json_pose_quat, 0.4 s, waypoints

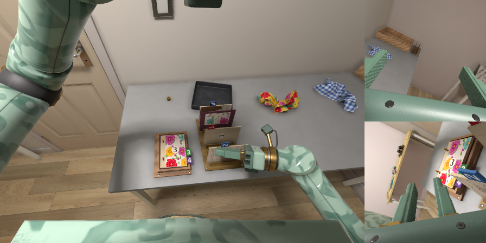R 326 -121 158, 26 93 -24, 55 -35 -76, 26. L 353 -117 575, 15 -99 -7, -96 -16 23, 110. Base. Head 0 54. Camera 129 0 595, 59 0 -81, 0 -100 0
{"right": {"position": [0.326, -0.121, 0.158], "rotation": [0.546, -0.773, -0.157, -0.282], "gripper": 0.026}, "left": {"position": [0.353, -0.117, 0.575], "rotation": [0.501, 0.607, -0.408, 0.462], "gripper": 0.110}, "base": [0.000, 0.000, 0.000], "head": [-0.002, 0.942]}

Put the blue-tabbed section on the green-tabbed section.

{"right": {"position": [0.357, -0.207, 0.178], "rotation": [0.487, -0.745, -0.377, -0.256]}}
